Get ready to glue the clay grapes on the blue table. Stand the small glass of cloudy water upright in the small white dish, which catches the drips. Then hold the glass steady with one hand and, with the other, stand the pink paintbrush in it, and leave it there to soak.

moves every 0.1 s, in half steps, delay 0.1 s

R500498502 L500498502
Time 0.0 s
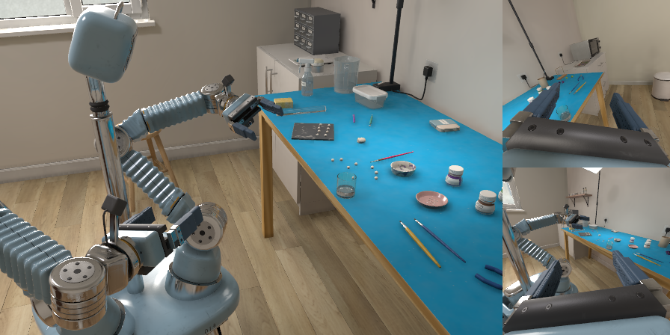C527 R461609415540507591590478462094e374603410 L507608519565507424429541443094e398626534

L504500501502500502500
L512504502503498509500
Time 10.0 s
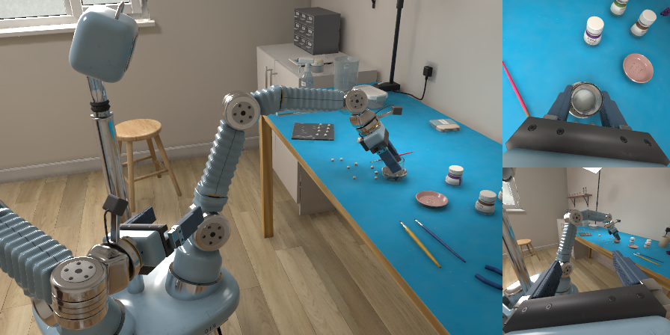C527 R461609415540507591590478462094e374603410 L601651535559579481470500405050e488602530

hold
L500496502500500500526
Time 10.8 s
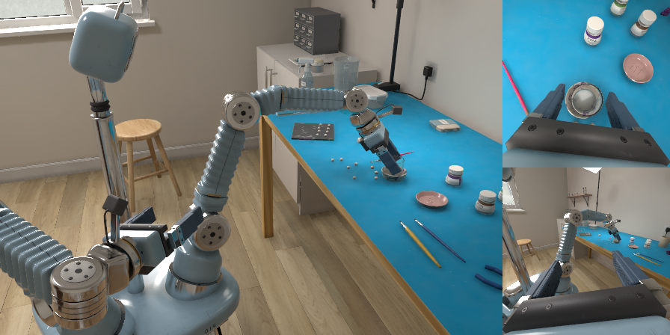C527 R461609415540507591590478462094e374603410 L601651535559579481470500405076e488602530

hold
R511498508502502502500 L491480503
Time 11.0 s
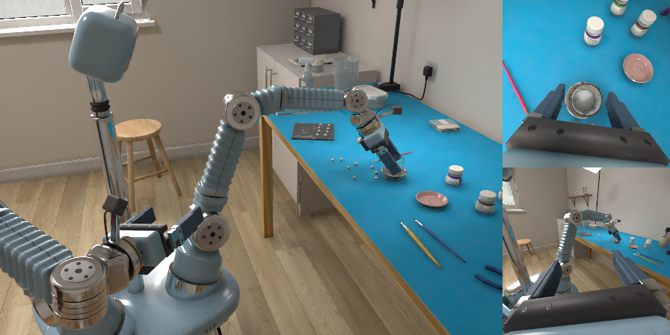C527 R461609415540507591590478462094e374603410 L601651535559579481469500405076e488602530

R527500521503504507500 L485462506
R555502539504508513500 L475434516500496500500
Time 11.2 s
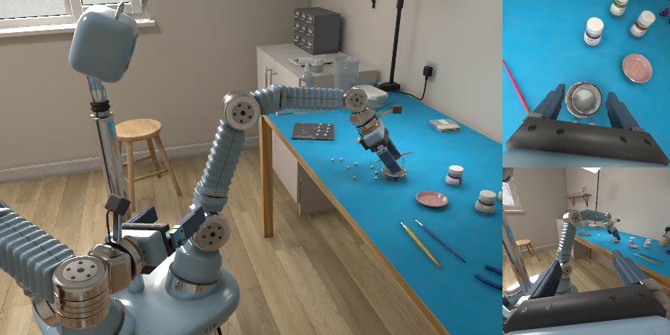C527 R463609416541507591590480461094e374603410 L600649535559579481470500405076e488602530

R576504555507512519497 L471416528500492500500
R589504563509516522500 L486426552500480498500
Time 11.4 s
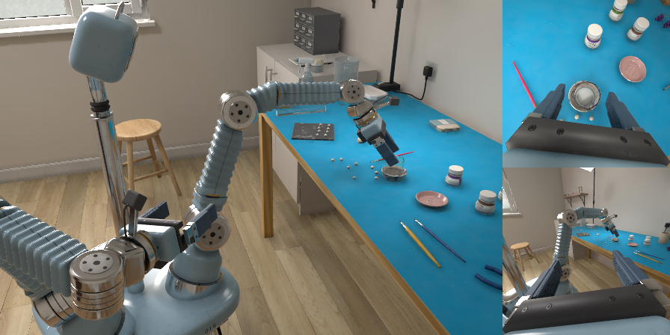C527 R469609420543508590590485459093e375603410 L598642537559579482471500404076e486601530

R595506566511518522497 L504452574501468496485
R597506568511518520500 L520486590501460496500
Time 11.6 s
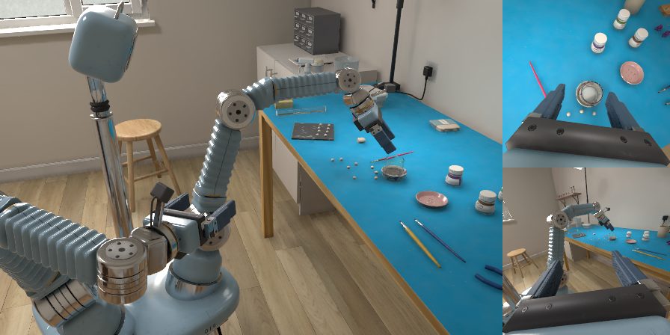C527 R478610427547508588588493454088e378603410 L597635542561578487478501402076e485600529

R597506568513516520496 L524510591499460494466
R597504568513516520500 L526530591499460492500
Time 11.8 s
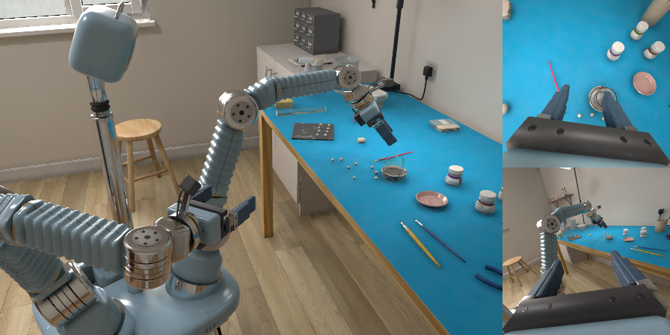C527 R488611433551508586586501449084e381603409 L599635551563578495492501400055e486601530

R597504568513516520494 L523538585500464490485
R597504566515518519500 L518532568501472492500
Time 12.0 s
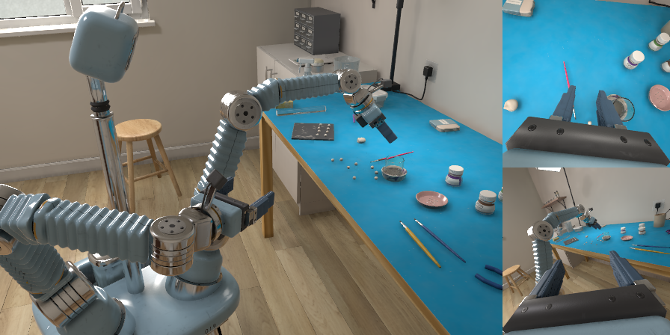C527 R498612440554508584583510445078e386604408 L602639560565576504506500400034e488602531

R595506566516518517494 L510520542501482494500
R595504566518516517500 L502508523501490496500
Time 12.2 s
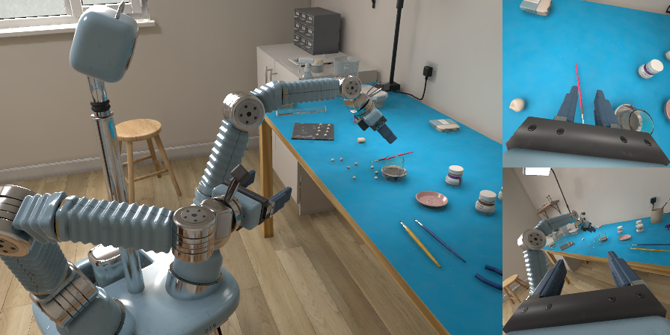C527 R507612447558508581579518441072e392605407 L604642566566574509514500401032e490603532

R595504568518516517493 L500502510
R595504566518516515500
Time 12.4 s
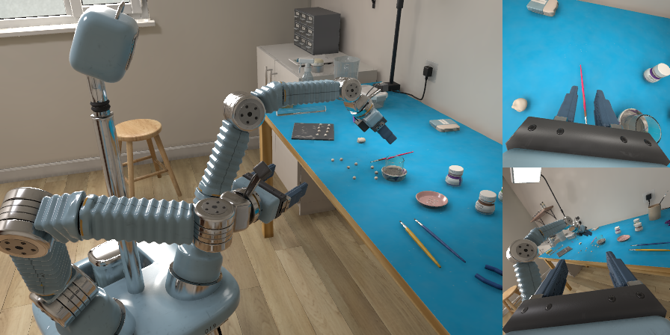C527 R517613454562507579575526439066e399606407 L604643568567573511517500401032e490603533

R597504568518516515491
R597504566518514515500 L498496500
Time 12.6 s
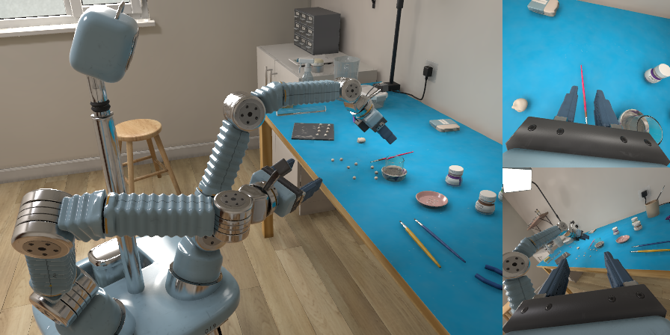C527 R527614460565506576570534437058e406607408 L604643568567573512517500401032e490603533

R595504566520514513491
R595504566520514513500
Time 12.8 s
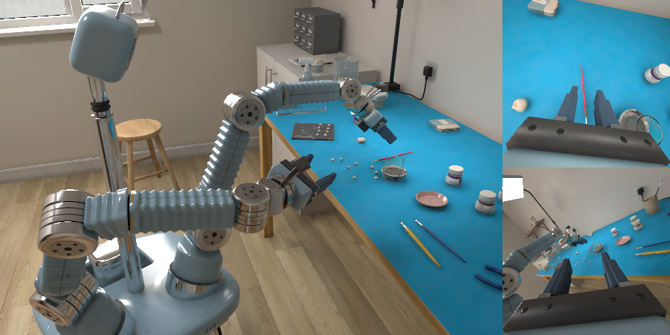C527 R536615467568505573565541437049e415609410 L605643568567573512517500401032e490603533

R595504566520514513491
R593502565520514511500
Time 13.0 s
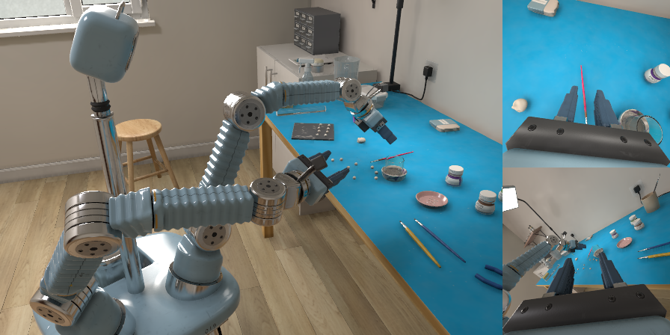C527 R546615474571503571561549437040e423612414 L605643568567573512517500401032e490603533

R588502561519514509496
R564500545515510506500
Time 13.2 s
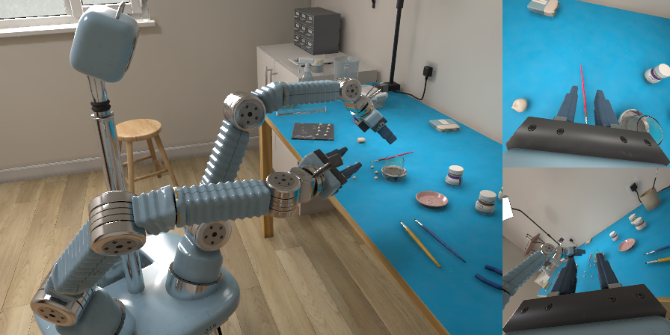C527 R555616480574502568556555438034e432616419 L605643568567573512517500401032e490603533

R540498529510506504500
R520498513506504501500
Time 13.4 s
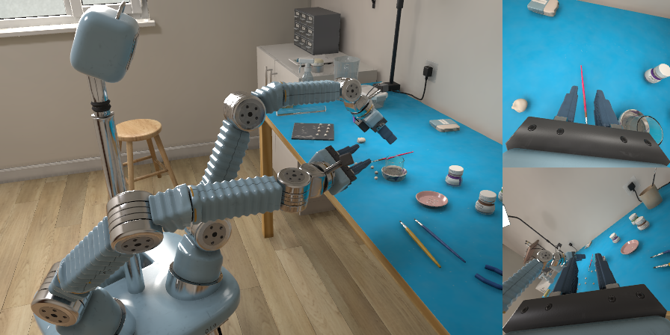C527 R561617484576500566553559439034e438619424 L605643568567573511517500401032e490603533

R509496507
R504496501502502500500
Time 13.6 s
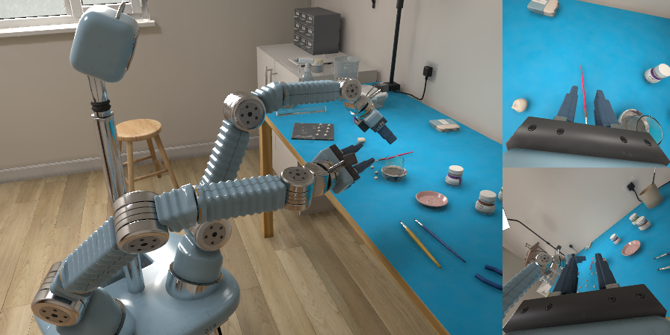C527 R563617486576500565552561440034e441620426 L604643568567573511517500401032e490603533

hold
hold
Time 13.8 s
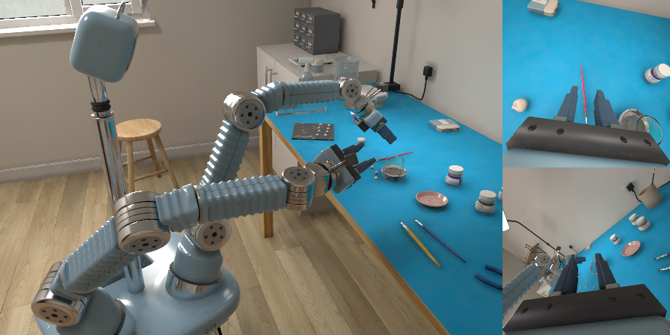C527 R564617486576500564551561440034e441620426 L604643568567573511517500401032e490603533

hold
R496498501
L498498500
L504506501
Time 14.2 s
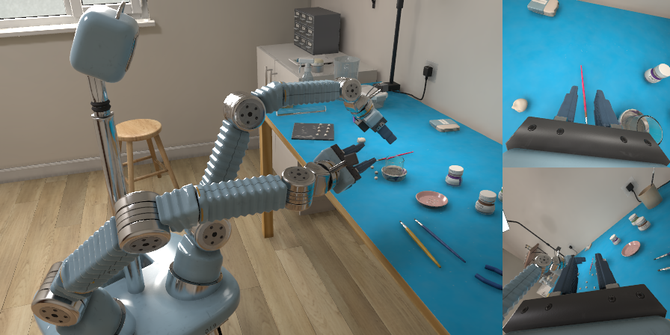C527 R564617486577500564551561440034e441621426 L605643568567573511517500401032e490603533

L512518504
L521536505
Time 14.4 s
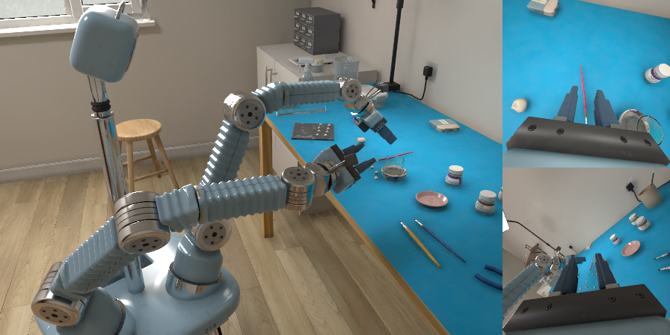C527 R563617486577499564551561440034e441621426 L605644568567573511517500401032e491603533

R498496500 L526546504
L520548503500500498500
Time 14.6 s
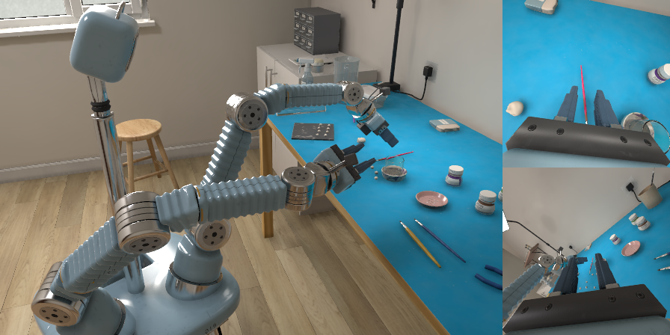C527 R563617486577500564551561440034e441621426 L607647569567573511517500401032e493604534

L510540502
L502528500
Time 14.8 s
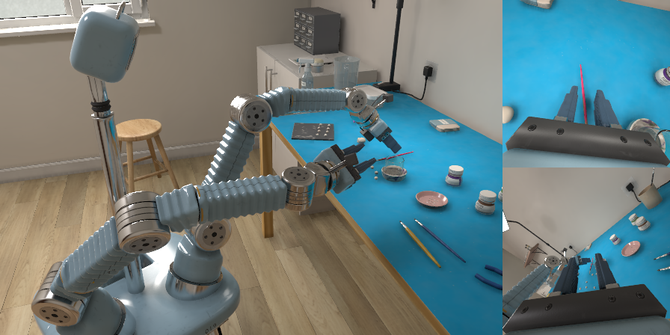C527 R564617486577500564551561440034e441621426 L610653569567573511517500401032e495606535

L498518500
L498506500
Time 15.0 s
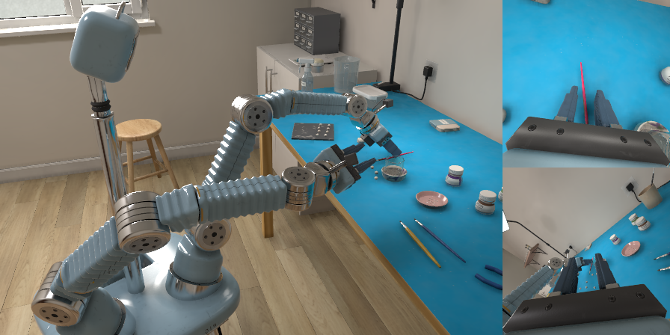C527 R564617486577499564551561440034e441621426 L610657569567573512517500401032e495606535

hold
hold
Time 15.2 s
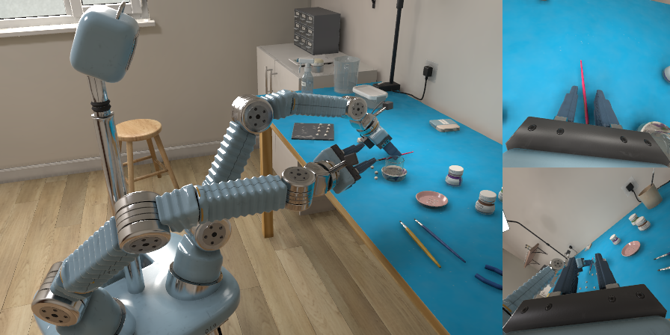C527 R564617486577500564551561440034e441621426 L610658569567573512517500401032e495606535

L498496502500500500468
hold
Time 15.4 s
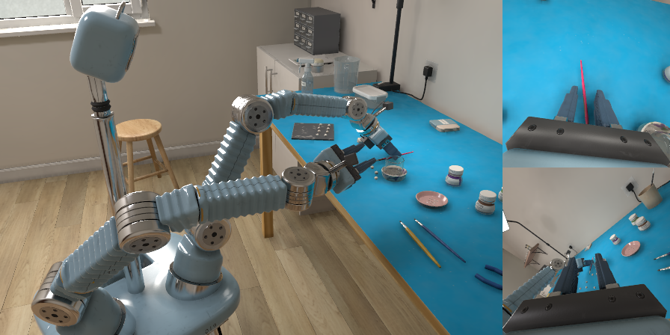C527 R564617486577499564551561440034e441621426 L610658569567573512517500401032e495606535

hold
hold
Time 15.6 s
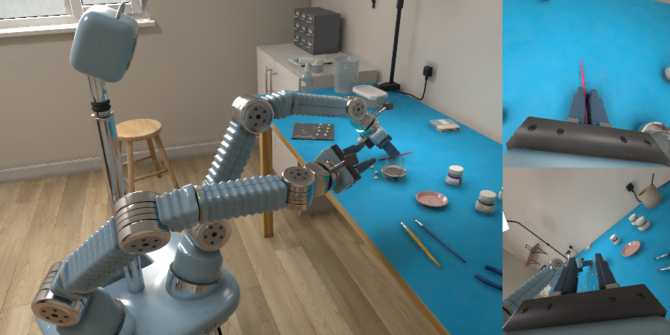C527 R564617486577500564551561440034e441621426 L610658569567573512517500401006e496606535

hold
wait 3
L496478499
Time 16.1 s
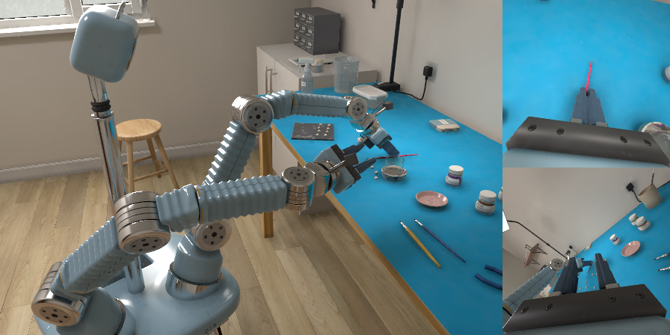C527 R564617486577499564551561440034e441621426 L610658569567573512517500401004e496606535

L496462497498504500500
L492450489496516501500
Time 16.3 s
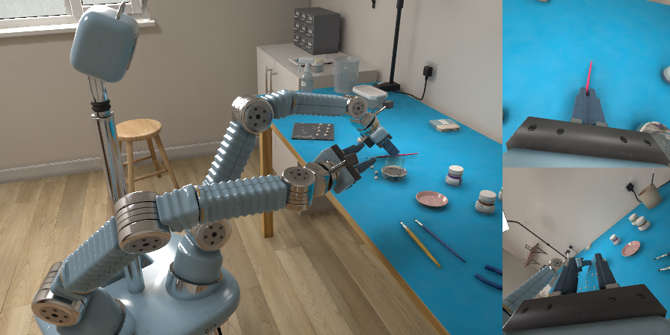C527 R564617486577500564551561440034e441621426 L610656569567573511517500401004e495606535

L489448480494530501500
L484450471492538499500
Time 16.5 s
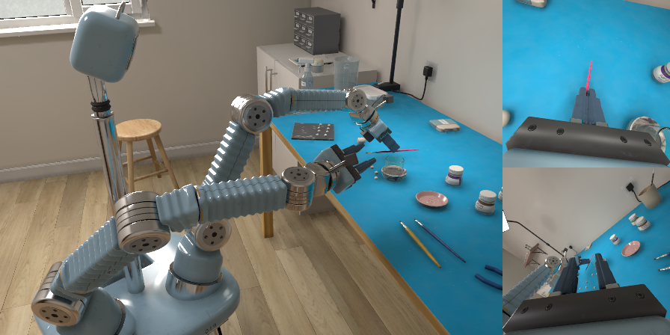C527 R564617486577499564551561440034e441621426 L609651568567574506510498401004e495606535

L481454467490542496500
L480462462491542494500
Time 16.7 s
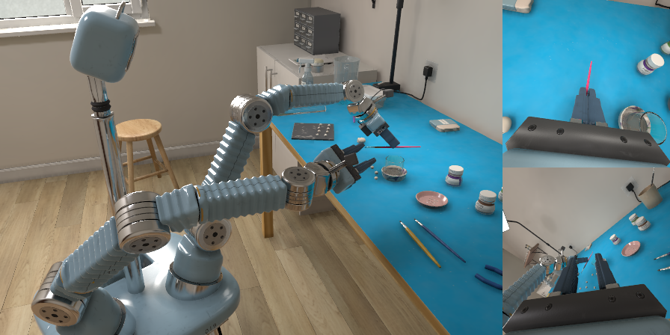C527 R564617486577499564551561440034e441621426 L608647565568573495497496400004e495606536

L476468460489542494500
L475472455489540490500
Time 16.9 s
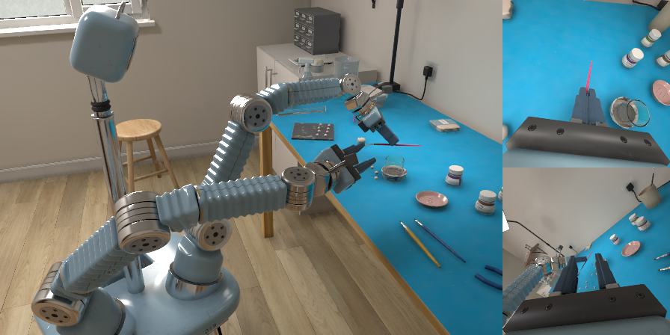C527 R564617486577499564551561440034e441621426 L606643561567572483482493402004e494606536

L471474453490540488500
L469476451490538486500
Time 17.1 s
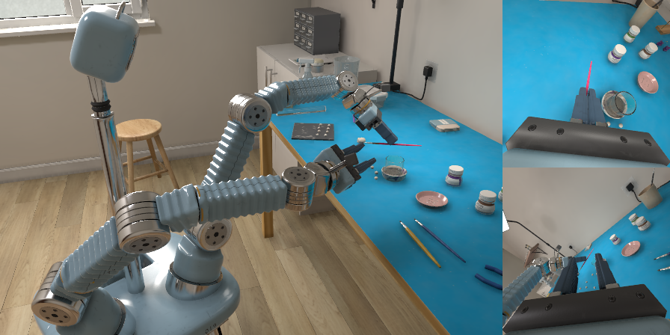C527 R564617486577500564551561440034e441621426 L604641557567569471469490405004e494606536

L468478448490538484500
L466478448489536480500
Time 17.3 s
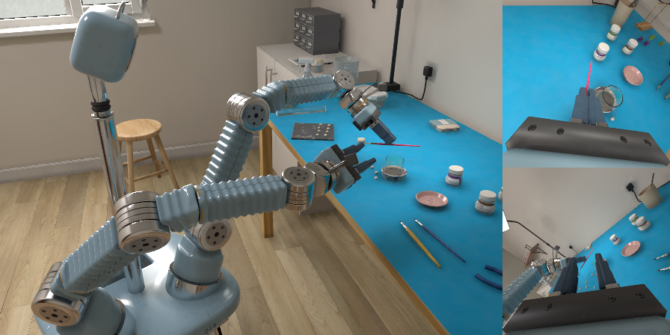C527 R564617486577499564551561440034e441621426 L601639552565564460457489411004e493605536

L464478446489536478500
L462480445487534478500
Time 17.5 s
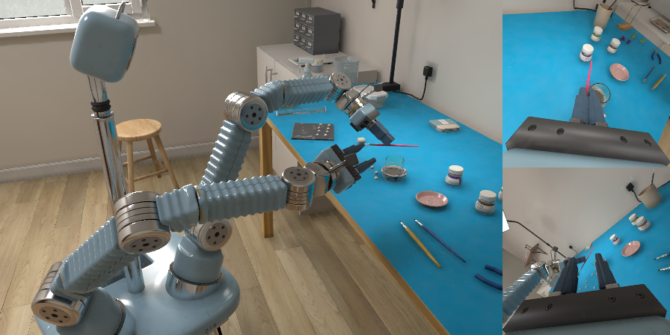C527 R564617486577499564551561440034e441621426 L598637546564558450445489417004e491604535

L462480443488534476500
L461482441488532474500
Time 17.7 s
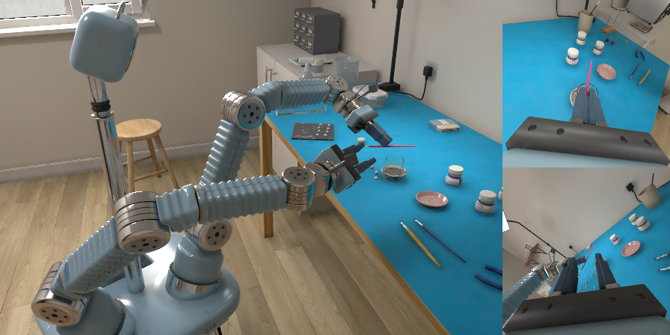C527 R564617486577499564551561440034e441621426 L594636541562551440435491424004e489603534

L461482441488530472500
L459482441488526472500
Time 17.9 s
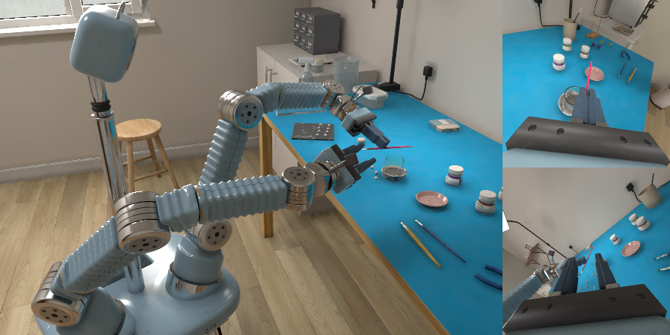C527 R564617486577499564551561440034e441621426 L591634535560543432427495432004e488602533

L459482441487526470500
L459482441487524468500
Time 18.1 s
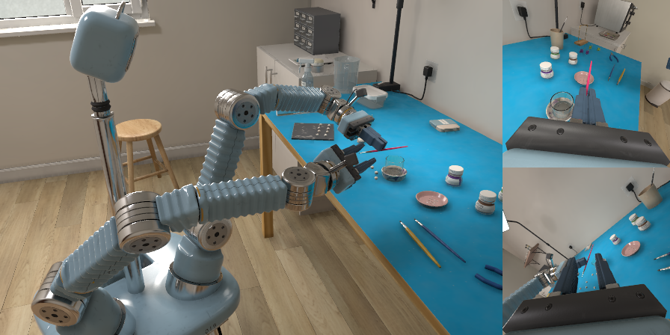C527 R564617486577499564551561440034e441621426 L587633529558534426421500439004e486601532

L459482441485522465500
L457482440485520465500
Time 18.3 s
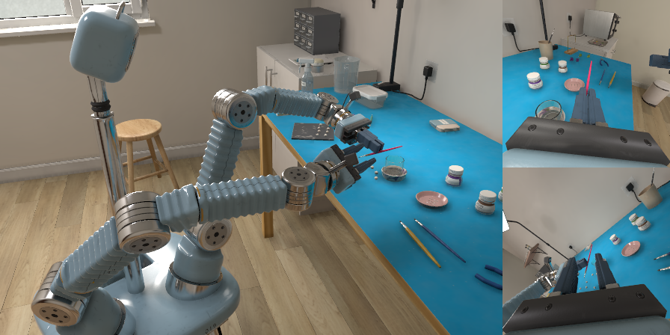C527 R564617486577500564551561440034e441621426 L583631523555524420417507445004e484600531

L457482440485518465500
L456482442485514465500
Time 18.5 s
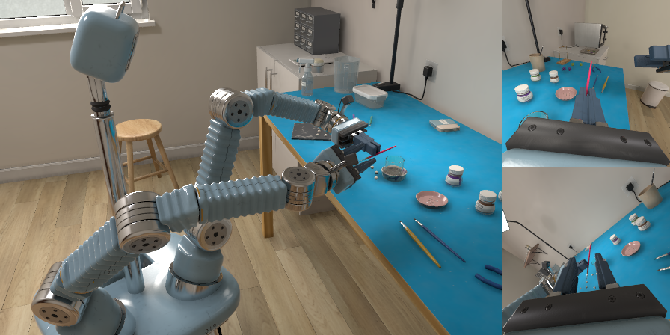C527 R564617486577499564551561440034e441621426 L579630517552513415415514450004e482600529

L460484445485512465500
L468486458488510474500e498498489
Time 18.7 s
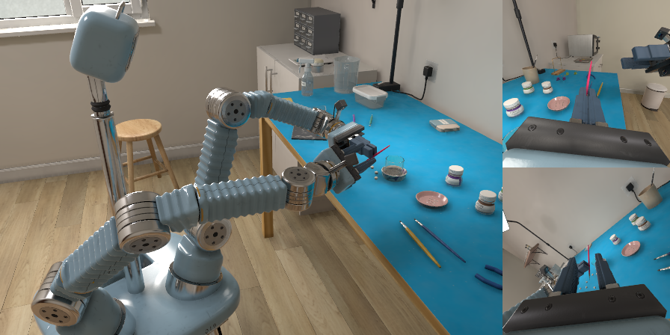C527 R564617486577499564551561440034e441621426 L575628511549502413415522453004e480599528

L480490475493506483500
L488494488495502491500
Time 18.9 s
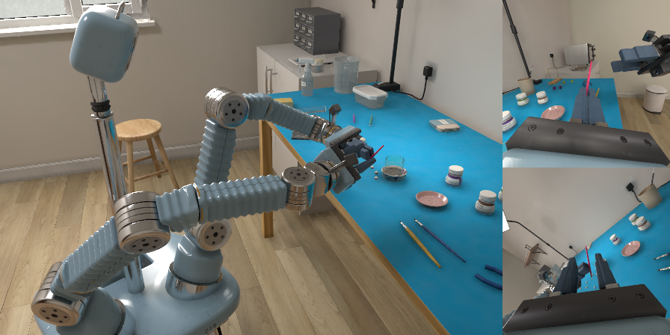C527 R564617486577499564551561440034e441621426 L572627507546495411415528455004e479598527

L491496493
hold
